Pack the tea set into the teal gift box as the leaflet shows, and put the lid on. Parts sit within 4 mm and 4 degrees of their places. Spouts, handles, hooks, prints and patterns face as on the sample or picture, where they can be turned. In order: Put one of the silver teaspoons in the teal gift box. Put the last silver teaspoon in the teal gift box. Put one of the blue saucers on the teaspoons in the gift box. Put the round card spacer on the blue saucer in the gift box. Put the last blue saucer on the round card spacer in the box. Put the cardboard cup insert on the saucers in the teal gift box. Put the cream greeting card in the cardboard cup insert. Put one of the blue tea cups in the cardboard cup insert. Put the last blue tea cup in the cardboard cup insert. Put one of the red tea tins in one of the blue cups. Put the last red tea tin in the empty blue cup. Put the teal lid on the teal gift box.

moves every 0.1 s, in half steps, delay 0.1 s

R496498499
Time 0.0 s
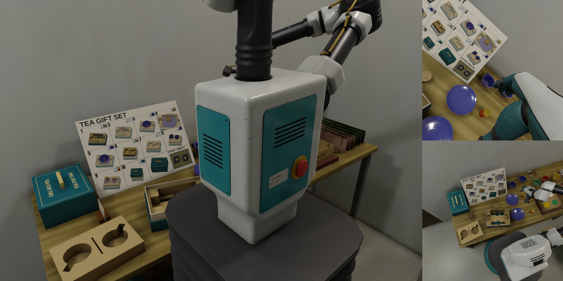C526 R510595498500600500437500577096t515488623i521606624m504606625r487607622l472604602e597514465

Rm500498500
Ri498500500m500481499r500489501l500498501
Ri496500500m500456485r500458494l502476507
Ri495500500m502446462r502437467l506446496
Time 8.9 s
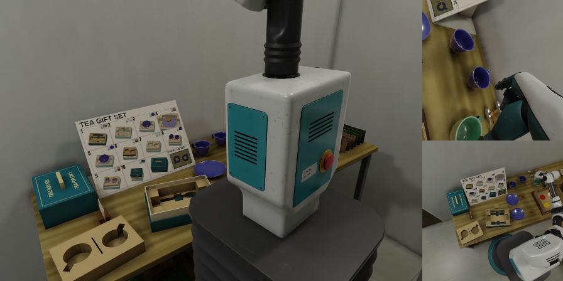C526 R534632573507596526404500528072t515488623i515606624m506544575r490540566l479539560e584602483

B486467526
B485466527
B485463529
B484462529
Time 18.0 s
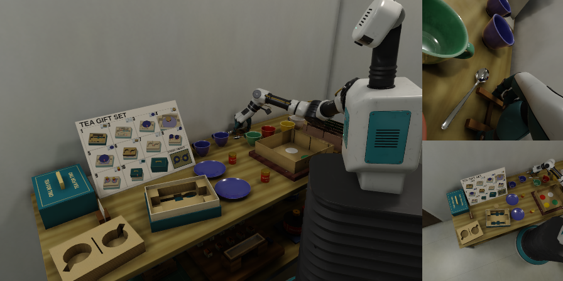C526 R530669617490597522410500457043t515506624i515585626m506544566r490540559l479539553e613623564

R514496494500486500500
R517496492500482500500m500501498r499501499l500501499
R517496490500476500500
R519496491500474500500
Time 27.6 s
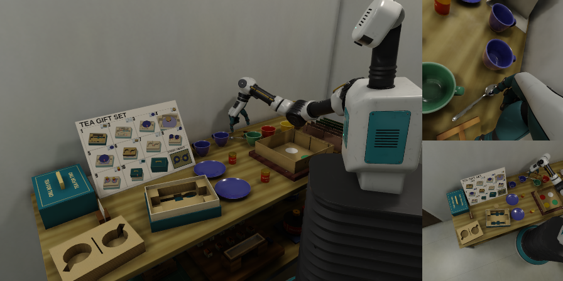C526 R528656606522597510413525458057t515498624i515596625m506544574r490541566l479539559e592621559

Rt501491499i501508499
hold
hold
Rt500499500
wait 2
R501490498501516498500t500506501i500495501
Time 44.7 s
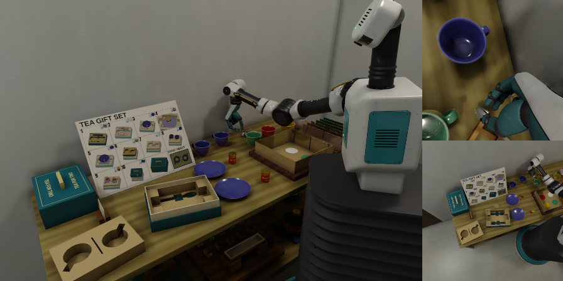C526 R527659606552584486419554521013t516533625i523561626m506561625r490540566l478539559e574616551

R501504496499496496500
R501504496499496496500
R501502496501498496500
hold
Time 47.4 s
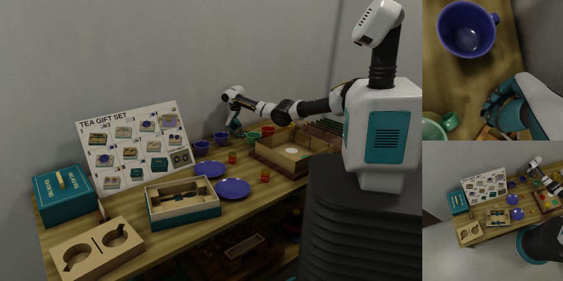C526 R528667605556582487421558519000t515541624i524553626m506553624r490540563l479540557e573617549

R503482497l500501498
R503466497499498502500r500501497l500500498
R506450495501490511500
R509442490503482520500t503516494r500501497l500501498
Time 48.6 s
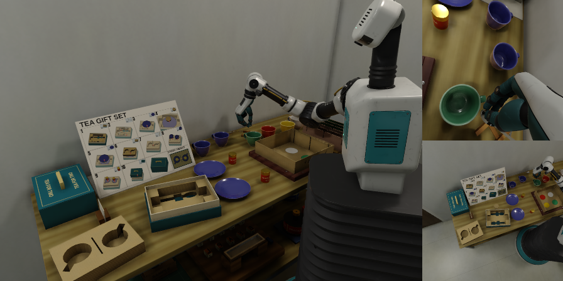C526 R539647591534594508408535481000t514541624i523553625m506554625r490542556l478542551e610624563

R538532440501462488500
R527544458504466485500
R514532475503478488500
hold
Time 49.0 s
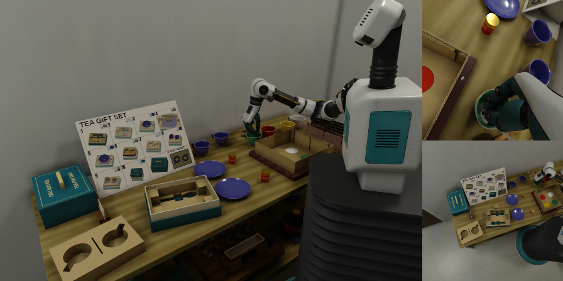C526 R547653580538591519419542458000t514541624i523553625m506554625r490542556l478542551e619625563

hold
hold
hold
hold
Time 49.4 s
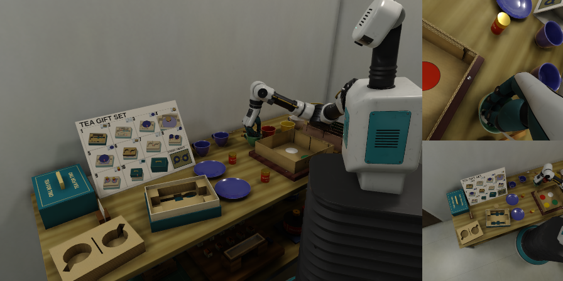C526 R548655579539590520422544456000t514541624i523553625m506554625r490542556l478542551e618627562

R500498500
hold
hold
hold
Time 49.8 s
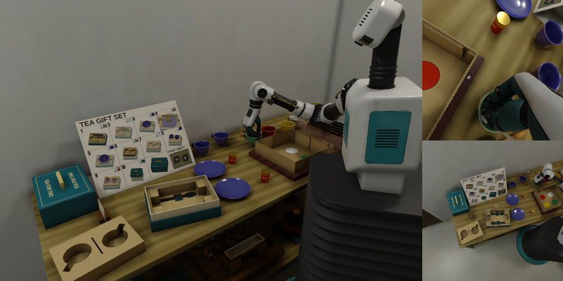C526 R548655579539590520422544456000t514541624i523553625m506554625r490542556l478542551e618627562

hold
hold
R501494498
R501482498e501488498
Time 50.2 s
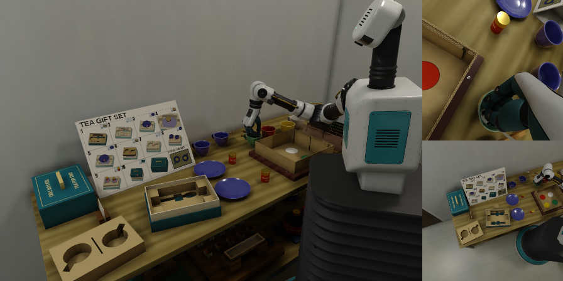C526 R548655579539590520422544456000t514541624i523553625m506554625r490542556l478542551e618627562

R501466498e499474496
R501448496502500501500i499492497m500493496r500501500e498462493
R503440497e496458493
R501444496e494458492
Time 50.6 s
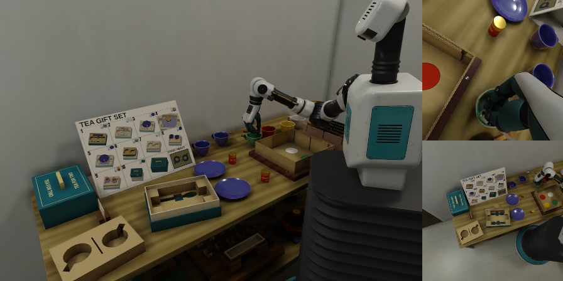C526 R548649579539590521422544456000t514541624i523553625m506554625r490542556l478542551e617623561

R501452498500500500500e495460490
R501454498e496460491
R501454498e496458493
R501454498e496460493
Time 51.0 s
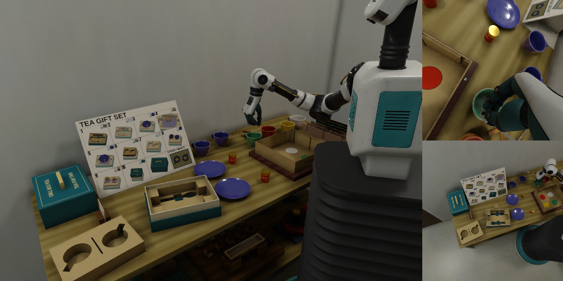C526 R548639579539590521422544456000t515541624i524552625m507554624r490543556l478542551e616615559

R501456496e496460493
R501458496e498460493
R501464498e498462491
R501476498e500472492
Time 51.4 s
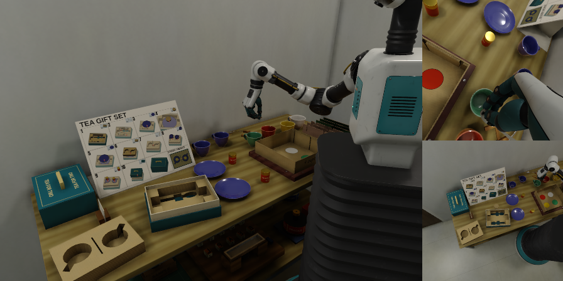C526 R548630579539590521422544456000t515541624i524552625m507554624r490543556l478542551e615607557

Rt504517494
hold
R501498498
hold
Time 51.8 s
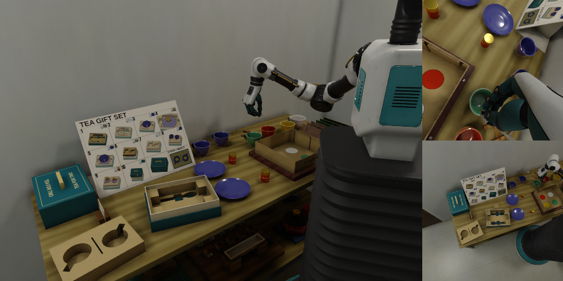C526 R548628579539590521422544456000t515541624i524553625m507554625r490543556l478542551e615603556

hold
hold
B501501507
B502503521
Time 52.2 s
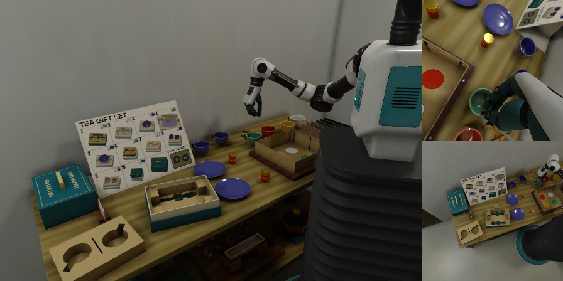C526 R548628579539590521422544456000t515541624i524553625m507554625r490543556l478542551e615603556

B503505537
B504507551
B504509561
B505510568
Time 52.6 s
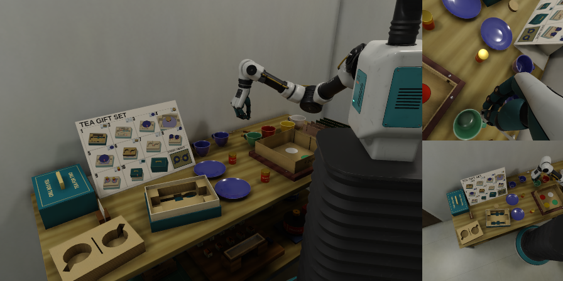C526 R530628568536590525428544447000t515541624i524553625m507554625r490543556l478542551e602603554

B505510571
B505510569
B505509562
B504508553
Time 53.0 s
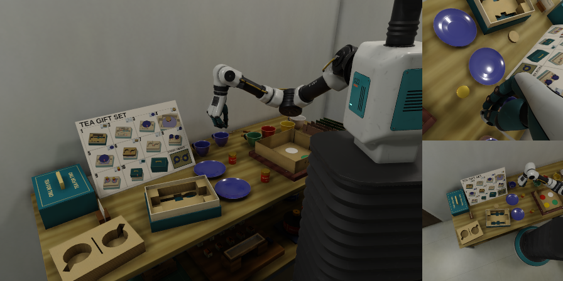C526 R504628543530590532440544433000t515542624i524553625m507554625r490543556l478542551e578603544

B503506540
B502503524
B501501510
B501501511
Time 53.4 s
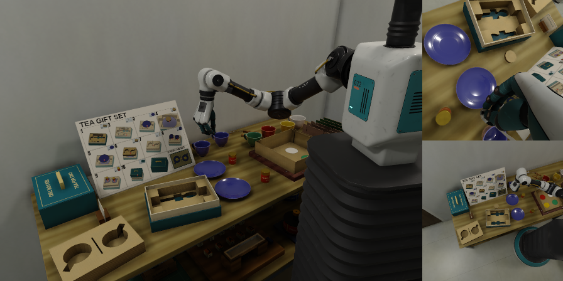C526 R493628529526590535448544427000t515542624i524553625m507554625r490543556l478542551e564603536

B503502524
B506504541
B507506555
B508507564
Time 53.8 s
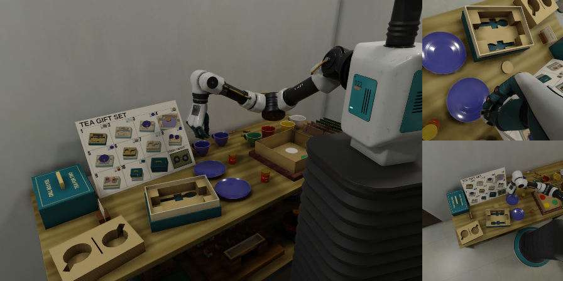C526 R485628517523590537454543423000t515542624i524553625m507554625r490543556l478542551e556603531

B509507569
B510507571
B509506567
B507506561
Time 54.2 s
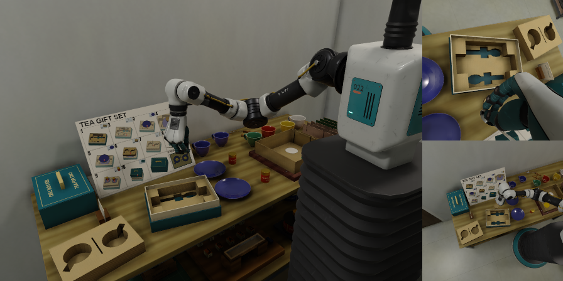C526 R468628484515590541471544415000t515542624i524553625m507554625r490543556l478542551e535603514

B506505550
B505504537
B503502521
hold
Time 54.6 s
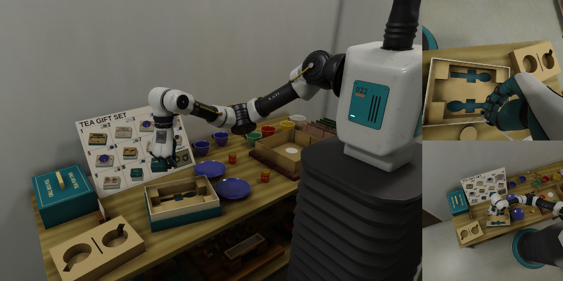C526 R461628462509590543483544412000t515542624i524553625m507554625r490543556l478542551e522603499

hold
hold
hold
hold
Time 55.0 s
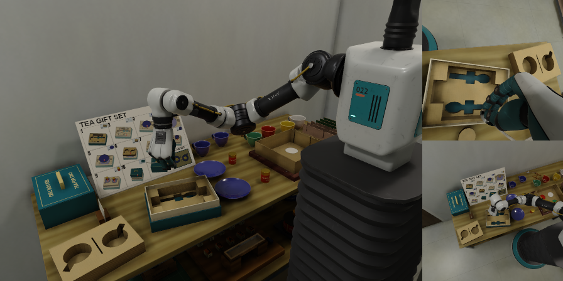C526 R461628462509590543483544412000t515542624i524553625m507554625r490543556l478542551e521603498

R513504504501486498500
R524514511501472496500
R529522517502464494500
R529522517502462494500
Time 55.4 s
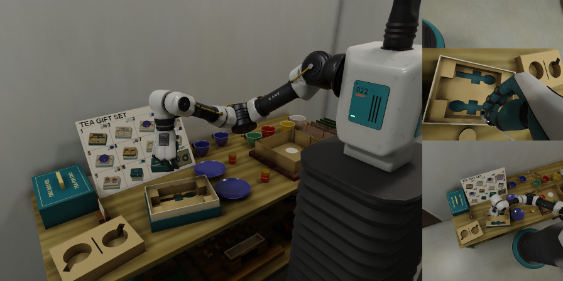C526 R463630463505590544495544411000t515542624i524553625m507554625r490543556l478542551e523603500

R527524516502462494500
R527526514502462494500
R526526512504464495500
R526524512504464495500
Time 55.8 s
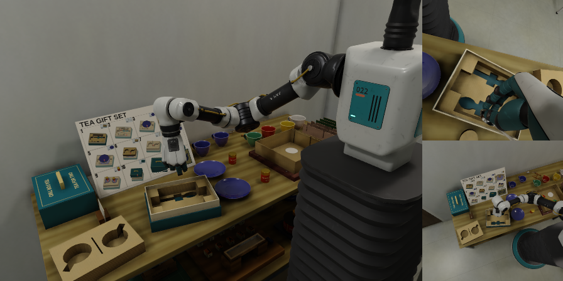C526 R468636467497589546521545413000t515542624i524553625m507554625r490543556l478542551e526603504

R528526512504464495500
R527528514504464495500
R525528514506464495500
R520526510505466497500
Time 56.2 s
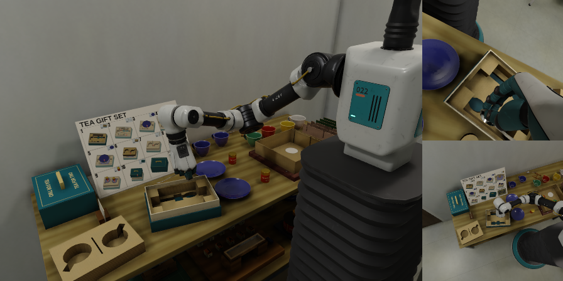C526 R473642470488588546543546423000t515542624i524553625m507554625r490543556l478542551e529606505

R513516506503478497500
hold
hold
R502496499
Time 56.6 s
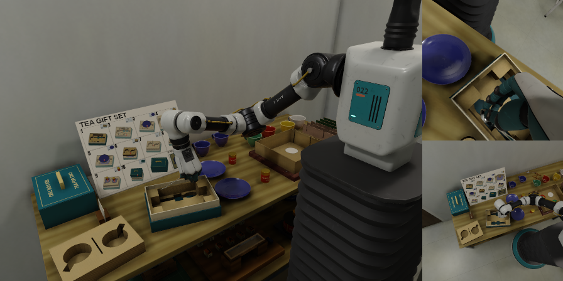C526 R474645471484587546554547430000t515542624i524553625m507554625r490543556l478542551e531608504

hold
R502510499498502506500
R502536501495504511500
R503554503492506512500
R503558503493504510500
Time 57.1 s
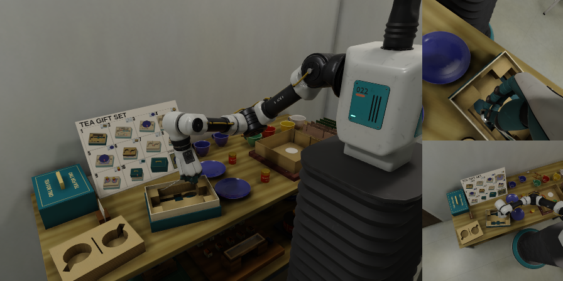C526 R474648471481587545551548429000t515542624i524553625m507554625r490543556l478542551e533609506

R502550501496502507500
R502542499497502503500
R501534496
R501526498499500502500
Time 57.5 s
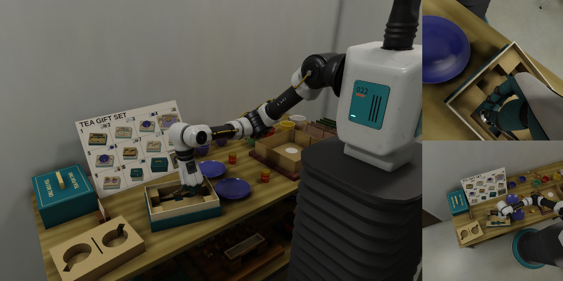C526 R475660471478588542547547426000t515542624i524553625m507554625r490543556l478542551e538612507

R501518498
R502506499
hold
hold
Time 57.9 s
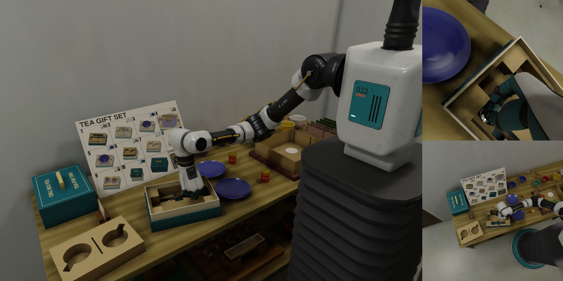C526 R474664471477588542547547425000t515542624i524553625m507554625r490543556l478542551e540614505

Rt502509497i499495499m499496499
Rt500499500i500499500m500499500
R501494498t500498500i500502500m500502500
R501492498t500496499i500504499m500504499
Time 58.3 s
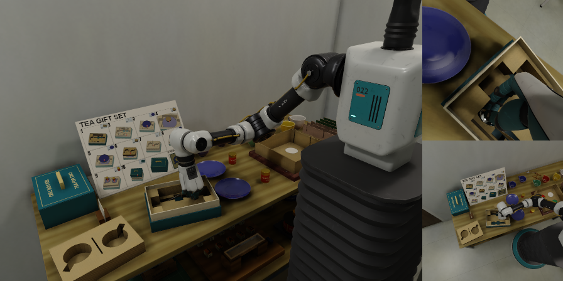C526 R474664471477588542547547425000t515540625i525553626m506554625r490543556l478542551e540614505

R503490497t500492499i500511500m500509499r500499502l500499501
R504492495t500492500i500508500m500507501r500498504l501498505
R505492491i499504500m500503501r500499503l500499503
R505490489r500499506l501498503
